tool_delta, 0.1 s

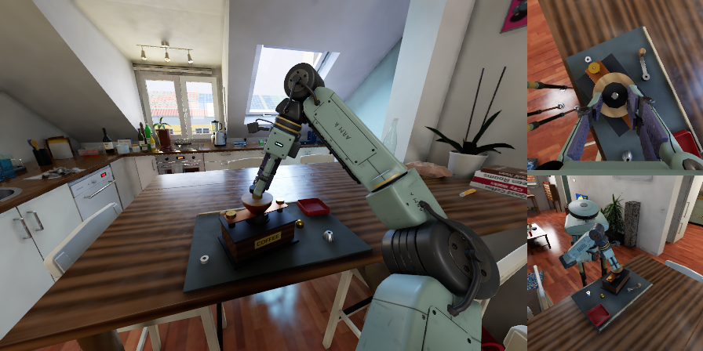R -6 170 421, -37 93 5, 15 1 99, 39. Base. Head 13 19. Camera 352, 0 32 95, 100 0 0

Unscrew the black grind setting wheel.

R501502500509500476510 B500500500
